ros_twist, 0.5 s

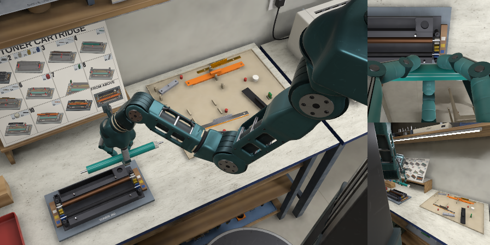R 527 103 189, 0 0 -100, -88 -48 0, 28, tips 0 -22 152, 19 11 153, -21 12 153. Base. Camera 36 581 1252, 30 -51 -80, -85 -53 3

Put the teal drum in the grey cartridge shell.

twist: {linear: {x: 0.064, y: 0.168, z: -0.164}, angular: {x: 0.00, y: 0.00, z: 0.00}}
gripper: {position: 0.014}
thumb: {thumb_x: 0.000, thumb_y: 0.000, thumb_z: 0.000}
index: {index_x: 0.000, index_y: 0.000, index_z: 0.000}
middle: {middle_x: 0.000, middle_y: 0.000, middle_z: 0.000}
cmd_vel: {linear: {x: 0.000, y: 0.000}, angular: {z: 0.000}}
